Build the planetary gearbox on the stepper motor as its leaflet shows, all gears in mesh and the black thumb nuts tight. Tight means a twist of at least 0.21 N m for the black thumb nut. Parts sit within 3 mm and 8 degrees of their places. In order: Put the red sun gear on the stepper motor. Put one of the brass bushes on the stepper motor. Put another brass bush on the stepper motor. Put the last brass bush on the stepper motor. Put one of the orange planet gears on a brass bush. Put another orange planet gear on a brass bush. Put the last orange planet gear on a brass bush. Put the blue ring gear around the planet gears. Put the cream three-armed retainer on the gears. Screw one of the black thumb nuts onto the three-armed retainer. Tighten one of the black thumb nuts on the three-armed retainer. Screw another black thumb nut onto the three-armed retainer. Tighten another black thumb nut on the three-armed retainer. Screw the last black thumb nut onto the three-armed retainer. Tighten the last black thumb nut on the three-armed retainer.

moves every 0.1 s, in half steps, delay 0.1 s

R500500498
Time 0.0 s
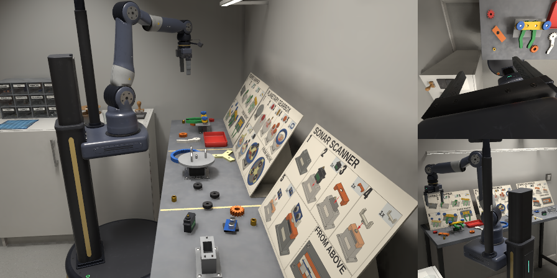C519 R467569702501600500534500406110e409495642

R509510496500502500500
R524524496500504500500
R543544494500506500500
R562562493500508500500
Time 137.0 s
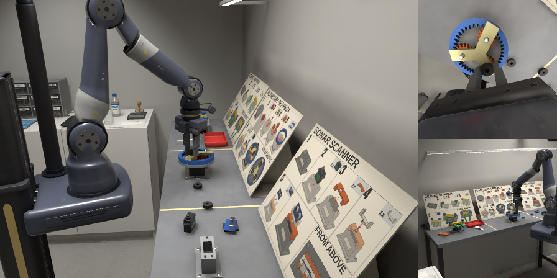C519 R483613523500600500568500426029e426496500

R500498498498608500500
R500498498498608500500
R500498498498608500500
R500498498498608500500
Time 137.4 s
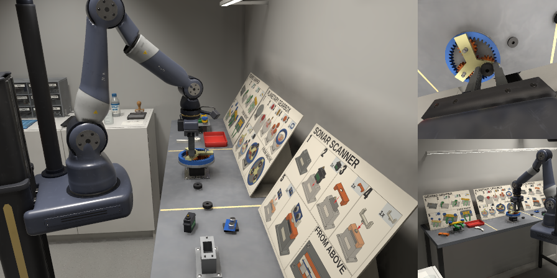C519 R483613523500600500495500400029e426496500

R500498498498606500500
R500498498498608500500
R500498498498606500500
R500498498498606500500
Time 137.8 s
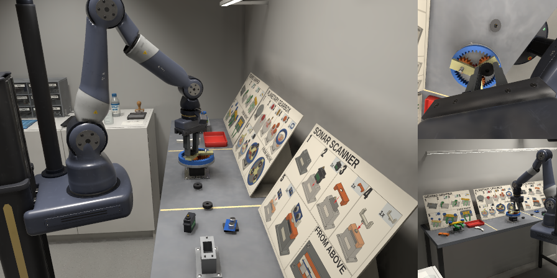C519 R483613523500600501418500442029e426496499

R500498498498608500500
R499498498498608500500
R499498498498606500500
R499498498498606501500
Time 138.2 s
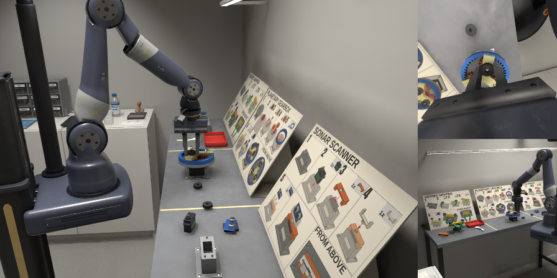C519 R483613523500600500400500509029e426496499

R499498498500594500500
R499498498500576500500
R499498498500548500500
hold
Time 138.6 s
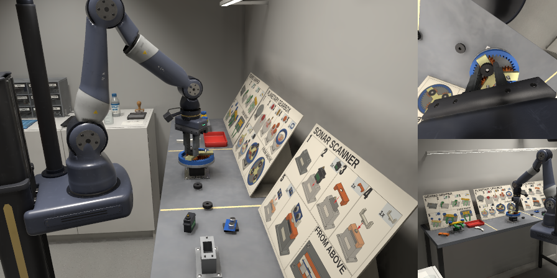C519 R483613523500600500429500570029e426496499

R499498498500504500500
hold
R499498498500500502510
R499498498500500502508
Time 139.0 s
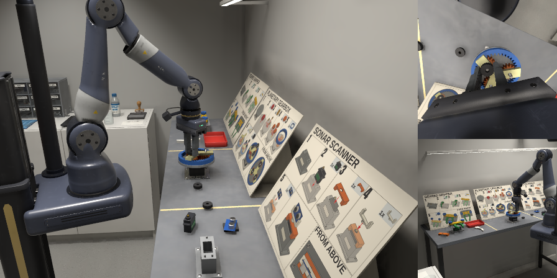C519 R483613523500600500435500576029e426496499

R500498498500500500500
hold
hold
R498500500500484500500
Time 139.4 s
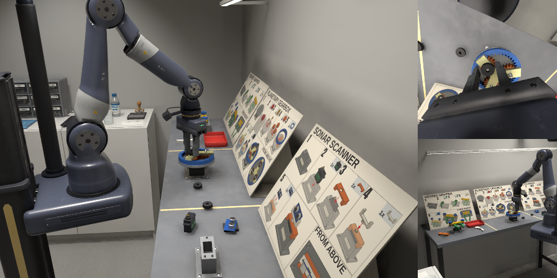C519 R483613522500600500435500576037e426496499

R498500500500460500500
R500500500500434500500
R500500498500412500500
R500500498502398500500
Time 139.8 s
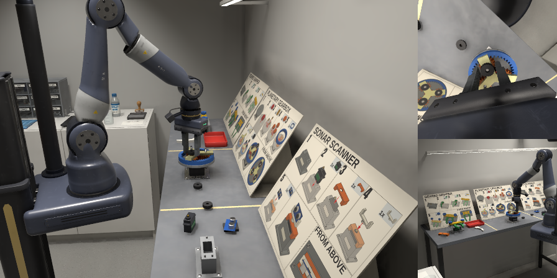C519 R483613523500600500412500548037e426496500

R498498500502392500500
R500498500502392500500
R500500498500394500500
R500500498500394500500
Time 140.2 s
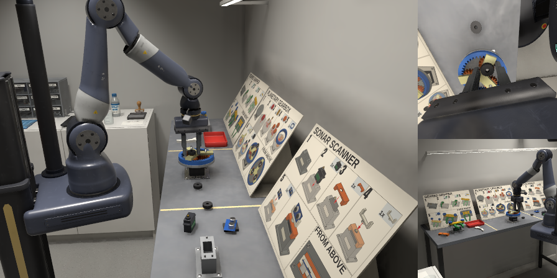C519 R483613523500600500404500471037e426496499

R498500500502392500500
R498500500502394500500
R500500498500396500500
R500498498500394500500
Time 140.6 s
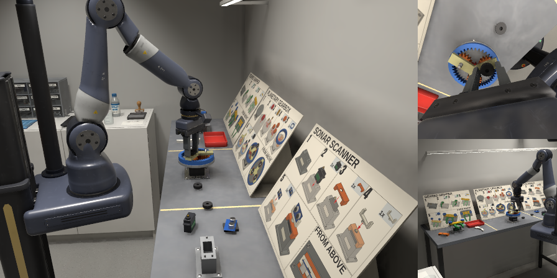C519 R483614523500600500454500411037e426496499

R500498500502392500500
R498500500502394500500
R500500498500394500500
R500500498500394500500
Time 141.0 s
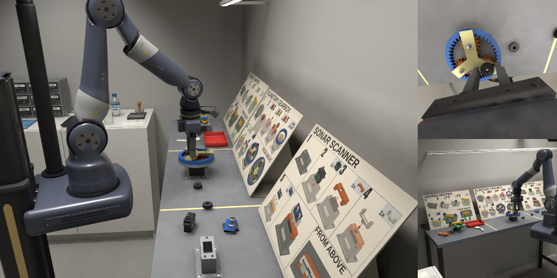C519 R483613523500600500532500405037e426496499

R500500500500394500500
R498498500500392500500
R498498500502392500500
R500500498502394500500
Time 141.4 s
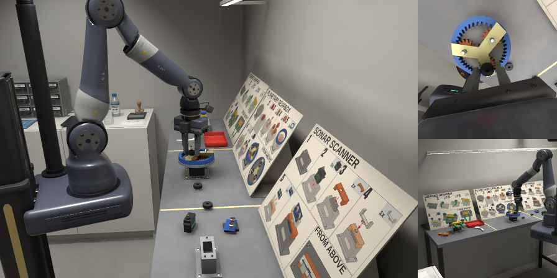C519 R483613523500600500594500466037e426496499

R500500498500394500500
R500500498500392500500
R498498500500392500500
R500500500500392500500
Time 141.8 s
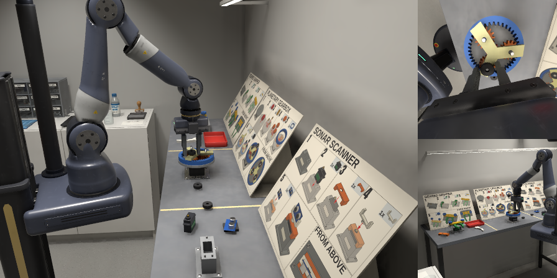C519 R483613523500600500590500544037e426496499

R500500500502394500500
R500500498502394500500
R499498498500396500500
R498498500500408500500
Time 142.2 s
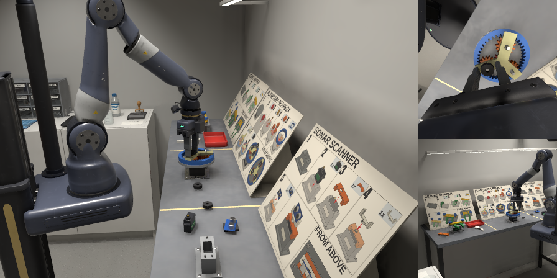C519 R483613522500600500531500595037e426496499

R500500500502426500500
R500500498502452500500
R500500498500480500500
hold
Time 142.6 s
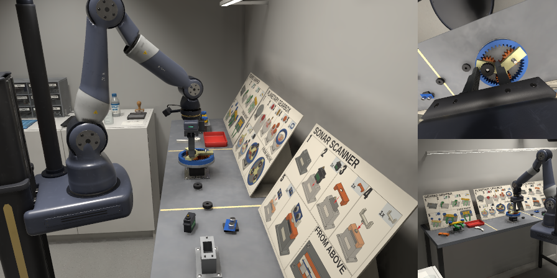C519 R483613522500600500494500600037e427496499

R498498500500500500486
hold
hold
R500500498
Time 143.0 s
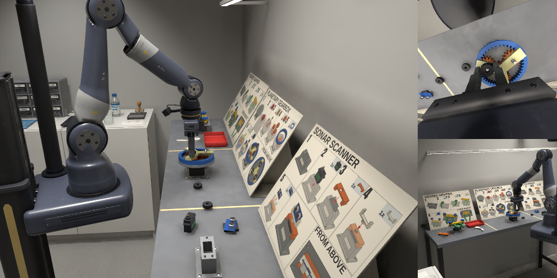C519 R483613523500600500493500600028e426496499

hold
R500500498500516500493
R500500498500540500504
R500500498498566500500
R500500498498590500500
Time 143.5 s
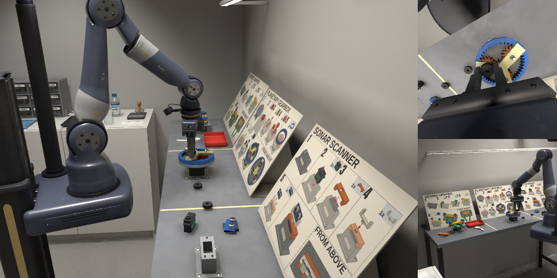C519 R483613523500600500514500599028e426496499

R500500498498604500500
R500500498498606500500
R500500498498606500500
R500500498498608501500
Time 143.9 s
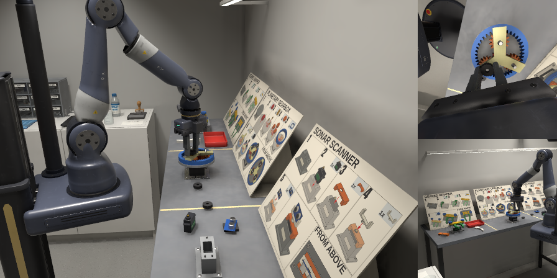C519 R483613523500600501578499562028e426496499

R500500498498608501500
R499500498498608501500
R499500498498606501500
R499500498498606501500
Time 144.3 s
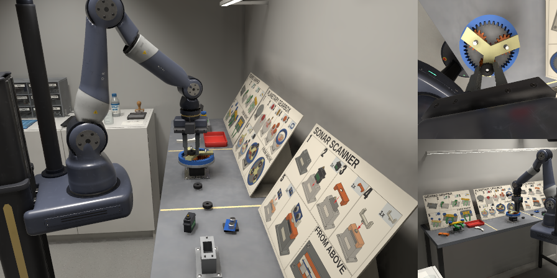C519 R483613523500600500597500477028e426496499

R499500498498608501500
R499500498498608500500
R499500498498608500500
R499500498498608500500
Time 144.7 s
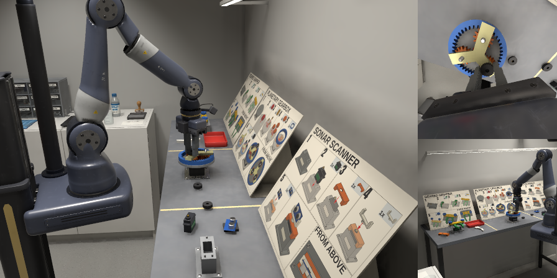C519 R483613523500600500560500420028e426496499

R499500498498608500500
R499500498498608500500
R499500498498608500500
R499500498498608500500
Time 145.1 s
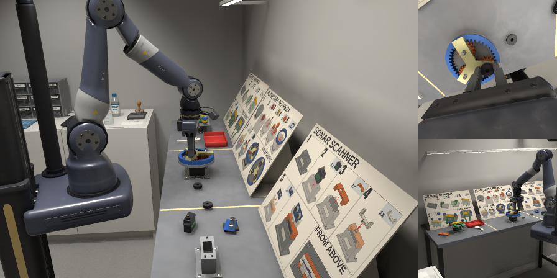C519 R483614523500600501483501401028e426496499

R499500498498606501500
R499500498498606501500
R499500498498604501500
R499500498498606501500
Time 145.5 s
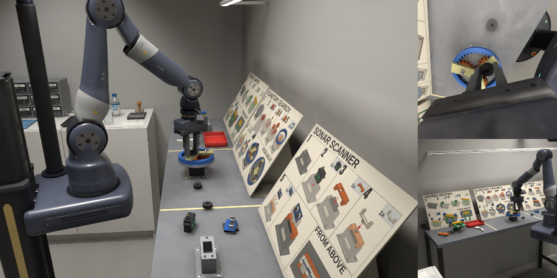C519 R483614523500600501412501452028e426496499

R499500498498606501500
R499500498498608501500
R499500498498608501500
R500500498498608501500
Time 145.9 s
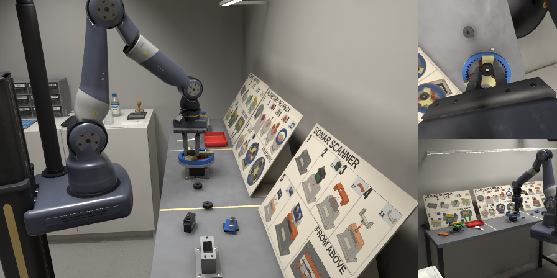C519 R483614523500600500405500530028e426496499

R500500498500594500500
R500500498500576500500
R500500498500548500500
R500500498500520500500
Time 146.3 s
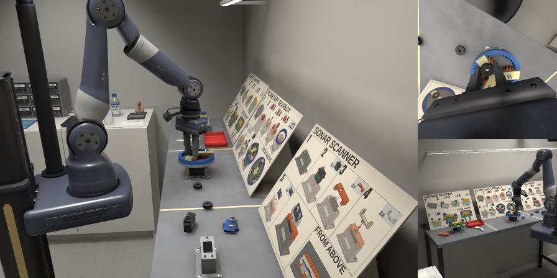C519 R483614523500600500433500574028e427496500

hold
hold
R500500498500500500510
R500500498500500500509
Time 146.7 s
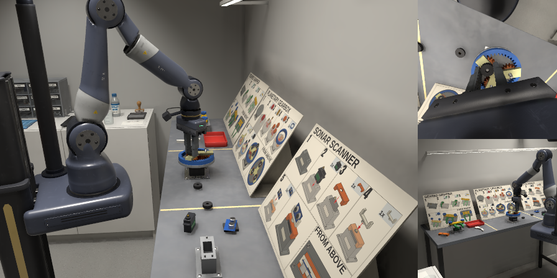C519 R483614523500600500436500577029e427496499

hold
hold
R498498500500494500500
R498498500500474500500
R500500500500448500500
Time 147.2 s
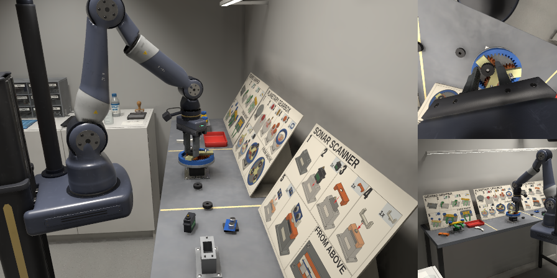C519 R483614522500600500435500576037e427496499

R500500500500422500500
R500500498500402500500
R499498498502392500500
R499500498502392500500
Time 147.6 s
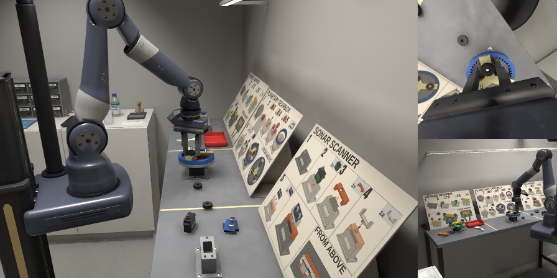C519 R483614523500600500405500532037e427496500

R500500500502392500500
R500500500500394500500
R500498500500394500500
R499498498502394500500
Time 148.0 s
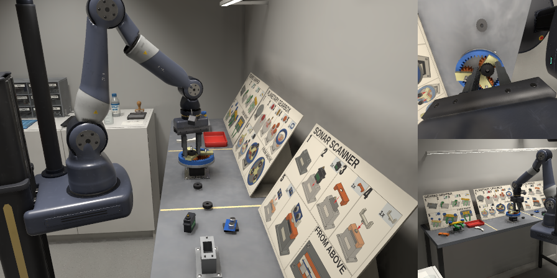C519 R483614523500600500412500453037e427496500

R500500498502394500500
R500500500500394500500
R500500500500394500500
R498500500502392500500
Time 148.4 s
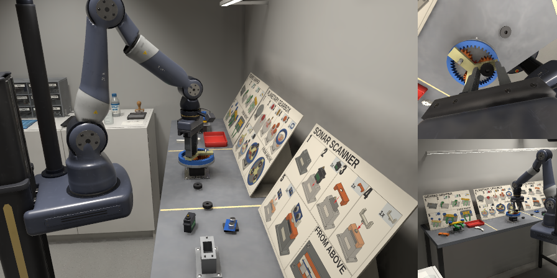C519 R483614523500600500471500404037e426496500

R499500498502392500500
R500498498500394500500
R500498498500394500500
R500500500500392500500
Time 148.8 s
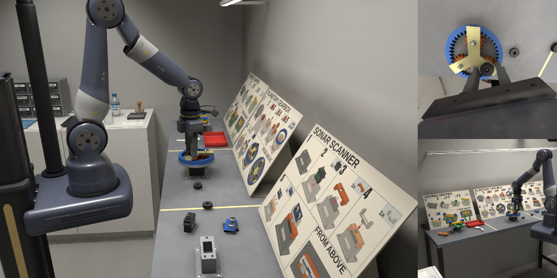C519 R483614522500600500550500413037e426496499

R500500500500392500500
R498500500500394500500
R499500498502394500500
R500500498502394500500
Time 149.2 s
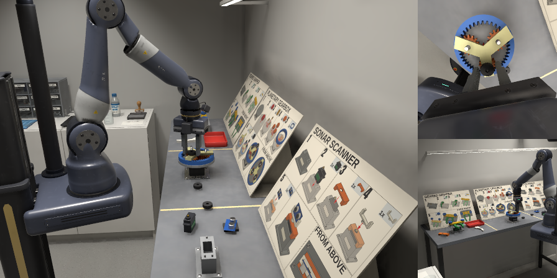C519 R483614523500600500597500475037e426496500

R500498498500392500500
R500498500500392500500
R500500500500394500500
R500500500502394500500
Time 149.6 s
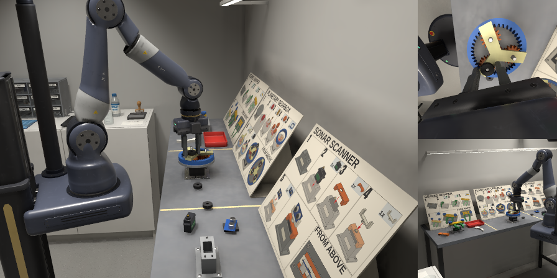C519 R483614523500600500585500553037e426496500

R499500498502394500500
R499498498500398500500
R500498498500412500500
R500500500502436500500
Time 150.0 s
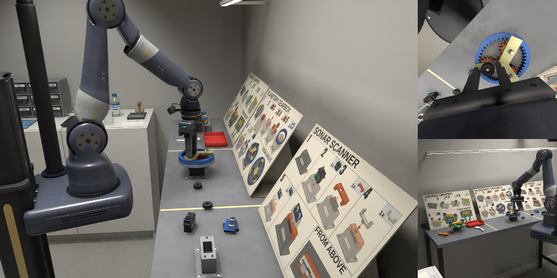C519 R483614522500600500523500597037e427496500

R498500500502468500500
R498500500500490500500
hold
R500500498500500500483
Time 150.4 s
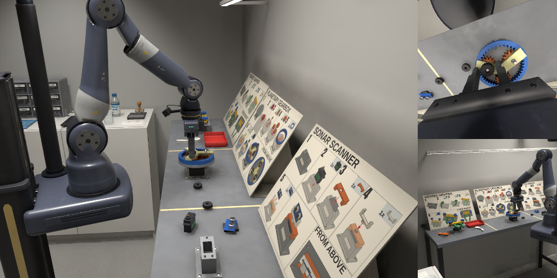C519 R483614523500600500493500600037e427496500

hold
hold
hold
R500498498500506500500
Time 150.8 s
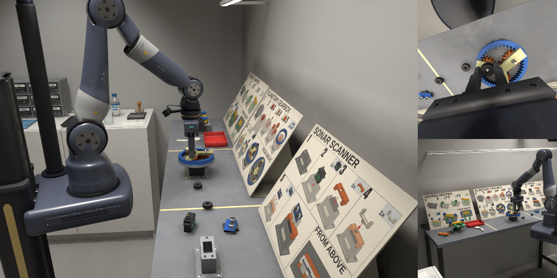C519 R483614523500600500493500600029e427496500

R500498498500526500500
R500498498500550500500
R500498498498574500500
R500498498498590500500
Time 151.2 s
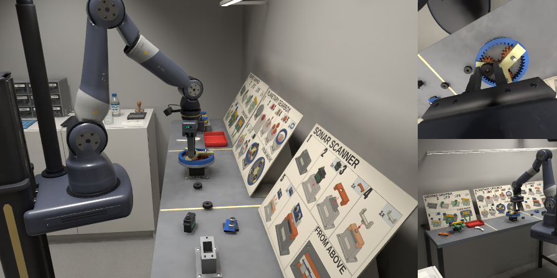C519 R483614523500600500513500599029e427496500

R500498498498598500500
R500498498498600500500
R500498498498600500500
R500498498498602500500
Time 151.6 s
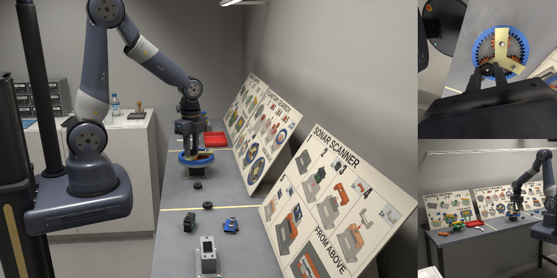C519 R483614523500600501574500567028e427496499

R500498498498600500500
R499498498498600500500
R499498498498600500500
R499498498500598500500
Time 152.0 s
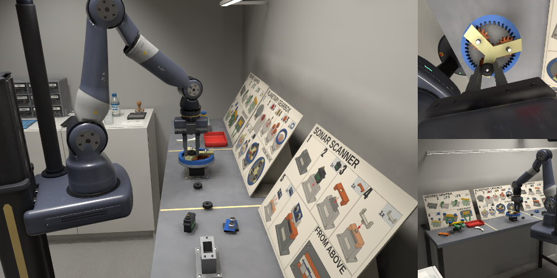C519 R483614523500600500600500497028e426496500

R499498498500600500500
R499498498500602500500
R499498498498600500500
R499498498498600501500
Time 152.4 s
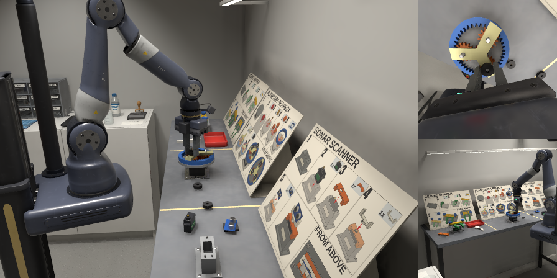C519 R483614523500600500565500424028e426496500

R499498498498600500500
R499498498498598500500
R499498498498600500500
R499498498498602500500
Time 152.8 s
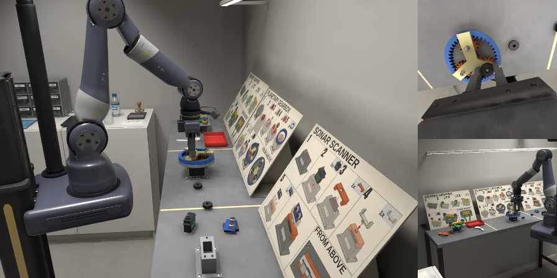C519 R483614523500600500506500400028e427496500

R499498498498600500500
R499498498498596500500
R499498498500580502500
R499498498500564502500
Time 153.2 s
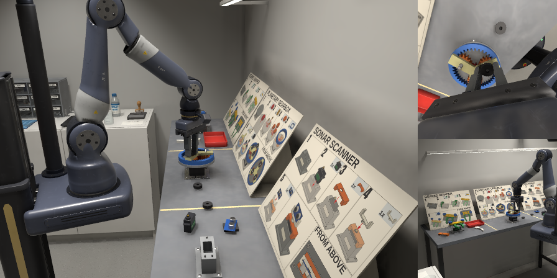C519 R483614523500600500431501427028e427496500

R499498498498554501500
R499498498498552501500
R499498498498552500500
R499498498500552500500
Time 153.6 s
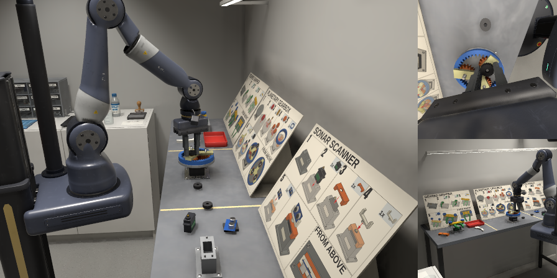C519 R483614523500600500410500456028e427496500

R499498498500552500500
R499498498500550500500
R499498498500538500500
R499500498500484500500
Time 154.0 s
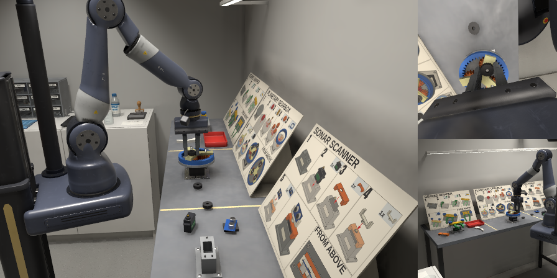C519 R483614523500600500400500495029e427496499

hold
hold
hold
R500500500500498500490
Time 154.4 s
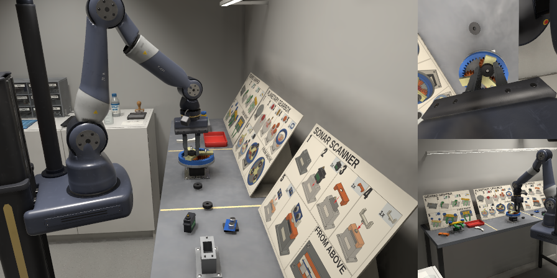C519 R483614522501600500401501485028e426496499

R500500500500498500510
R500500500500498500508
hold
R498498500
R498490500
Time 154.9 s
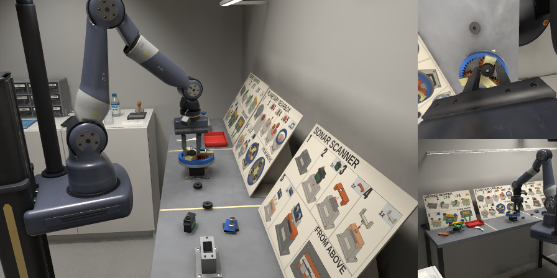C519 R483614523501600500401501485036e426496500

R500472500
R502460492500498500509
R504462476500492502500
R511476455500484502500
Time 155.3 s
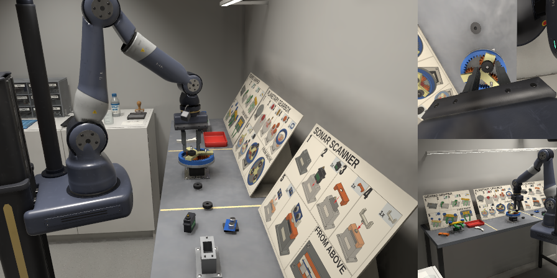C519 R483609522501600500401501484036e423495498

R517496432500478502500
R520524423500474500500
R515554432500472500500
R510574451500472500500
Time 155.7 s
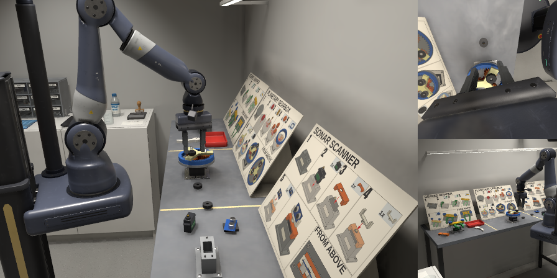C519 R486608509500600500405500469045e423495495

R508584469500472500500
R502578484500478500500
R500556494500488500500
R499536498
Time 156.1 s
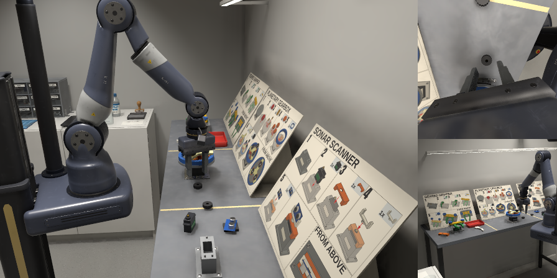C519 R488625502499600500413499451045e437499495

R500518500499498498500
R500508500
R498502500500500500500
hold
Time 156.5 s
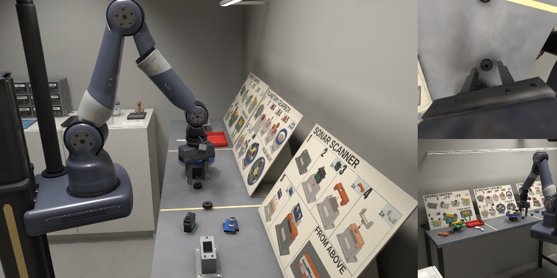C519 R488630502500600500414500449045e442501496

hold
R502510500
R502522500500500500491
R501522502
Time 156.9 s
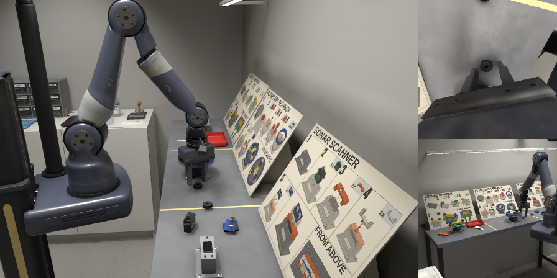C519 R488632502499600500414499449045e443502496

R500516502
hold
hold
hold
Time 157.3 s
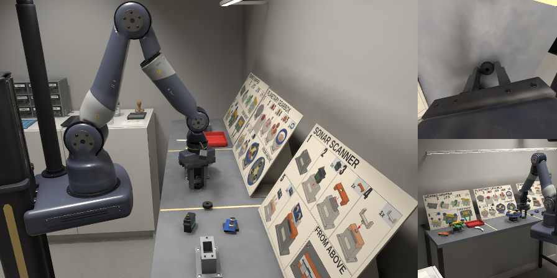C519 R488635502499600500414499449036e446503496

R499500498500500500484
hold
hold
hold
hold
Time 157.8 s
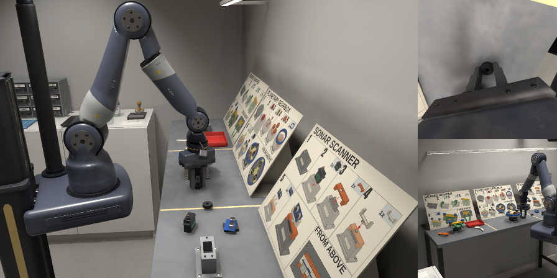C519 R488635502499600500414499449029e446503496

hold
R500480500500498500500
R500460500500492500500
R500456500500480498500
R500462502500468500500
R500470502500464500500
